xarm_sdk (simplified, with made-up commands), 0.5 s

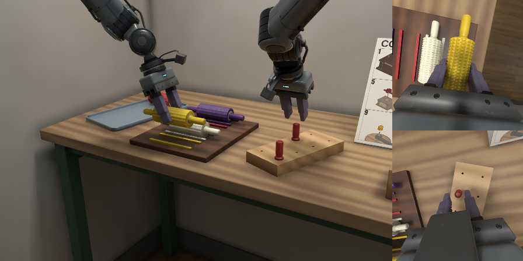R 195 -83 106, 43 -1 -90, -3 -100 0, 31. L 58 211 94, 0 -41 -91, -100 1 -1, 46. Base. Camera -809 -456 459, 77 53 -35, 55 -83 -3
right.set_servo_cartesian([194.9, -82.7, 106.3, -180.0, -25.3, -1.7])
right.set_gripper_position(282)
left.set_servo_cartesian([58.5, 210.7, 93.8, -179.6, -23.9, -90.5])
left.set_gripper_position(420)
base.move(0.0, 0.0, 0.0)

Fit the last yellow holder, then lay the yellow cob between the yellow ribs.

right.set_servo_cartesian([195.1, -82.6, 106.4, -179.9, -25.3, -1.8])
left.set_servo_cartesian([58.9, 209.7, 59.3, -180.2, -23.4, -90.3])
left.set_gripper_position(330)
base.move(0.0, -0.1, 0.0)
